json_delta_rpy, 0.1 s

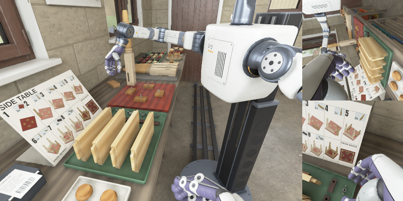R 531 -291 1019, -5 51 -86, 83 -46 -32, 36, tips 15 22 124, 21 72 126, 4 73 125, -12 73 122, -27 75 109. L 471 463 1022, 67 -53 -53, 59 81 -7, 73, tips 15 -3 125, 21 -91 126, 4 -91 126, -12 -91 122, -27 -91 109. Base. Camera 524 562 1284, -19 -86 -47, -97 23 -3

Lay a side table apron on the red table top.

{"right": {"position": {"x": 0.2, "y": 5.4, "z": -3.5}, "rotation": {"roll": 2.4, "pitch": 1.7, "yaw": -2.6}, "grip": 0.36, "thumb": {"thumb_x": -0.1, "thumb_y": -3.2, "thumb_z": 0.1}, "index": {"index_x": 0.0, "index_y": 2.2, "index_z": -0.4}}, "left": {"grip": 0.75}}
